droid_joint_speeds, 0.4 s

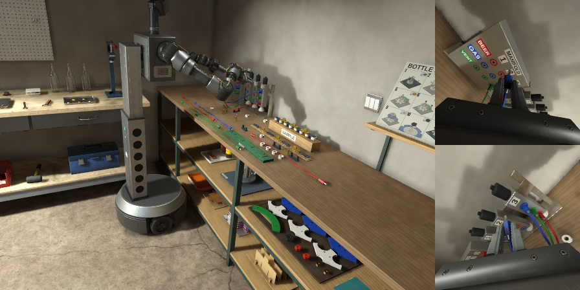R joints 51 32 -43 103 -37 -57 129, 714 -188 1132, 88 17 -44, -20 -71 -68, 16. L joints 47 36 -40 103 -32 -48 129, 716 214 1132, 89 -24 -39, 17 -63 76, 16. Torso joints 851. Base. Camera -560 -1969 1572, 46 79 -41, 88 -47 7

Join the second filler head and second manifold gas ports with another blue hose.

[0.35, -0.33, -0.07, -0.41, -0.93, -0.03, 0.15, 1.00, 0.26, -0.05, -0.04, -0.31, -0.54, 0.33, -0.01, 1.00, 0.002, 0.000, 0.000, 0.000]
